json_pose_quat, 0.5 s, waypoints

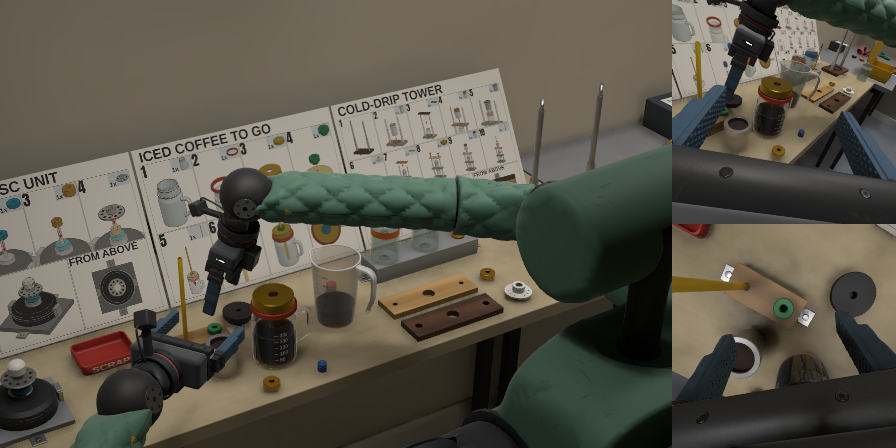R 920 81 916, 20 17 -97, 65 -76 0, 90. L 711 203 1012, 60 -80 -7, -80 -60 0, 100. Base. Camera -573 736 1979, 75 -44 -50, -51 -86 1
{"right": {"position": [0.920, 0.081, 0.916], "rotation": [0.044, -0.930, -0.343, -0.123], "gripper": 0.090}, "left": {"position": [0.711, 0.203, 1.012], "rotation": [0.307, 0.653, -0.326, 0.610], "gripper": 0.100}, "base": [0.000, 0.000, 0.000]}

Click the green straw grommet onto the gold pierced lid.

{"right": {"position": [0.932, 0.094, 0.848], "rotation": [0.046, -0.930, -0.344, -0.122], "gripper": 0.040}}
